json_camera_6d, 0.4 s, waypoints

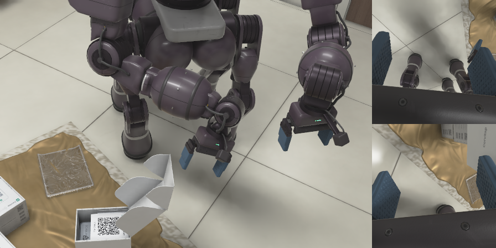R 41 112 1336, -41 84 37, -87 -24 -43, 94. L 280 37 1187, -7 73 68, -97 12 -23, 94. Camera 1402, 7 -73 -68
{"right": {"position": [0.041, 0.112, 1.336], "rotation": [0.269, 0.496, -0.825, -0.874, -0.235, -0.426], "gripper": 0.094}, "left": {"position": [0.280, 0.037, 1.187], "rotation": [0.251, 0.675, -0.694, -0.965, 0.120, -0.232], "gripper": 0.094}}

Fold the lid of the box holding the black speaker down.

{"right": {"position": [0.013, 0.173, 1.398], "rotation": [0.248, 0.497, -0.832, -0.835, -0.325, -0.443], "gripper": 0.094}, "left": {"position": [0.280, 0.036, 1.186], "rotation": [0.251, 0.674, -0.694, -0.965, 0.121, -0.232], "gripper": 0.094}}
